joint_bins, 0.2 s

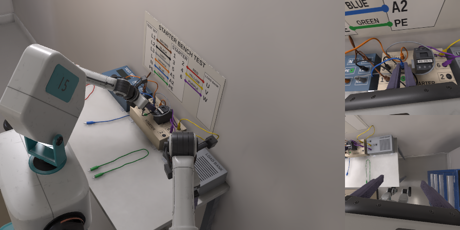R joints 134 55 -88 106 -58 102 -112, 384 -217 404, 22 17 -96, -13 -97 -20, 128. L joints 101 60 -117 93 58 -44 59, 642 398 104, 65 9 -75, 15 -99 0, 13. Torso joints 394. Base. Camera -58 -731 1309, 43 59 -68, 85 -51 10

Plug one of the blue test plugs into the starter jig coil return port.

128 129 128 128 128 128 128 255 130 128 129 129 130 126 126 0 128 128 128 128
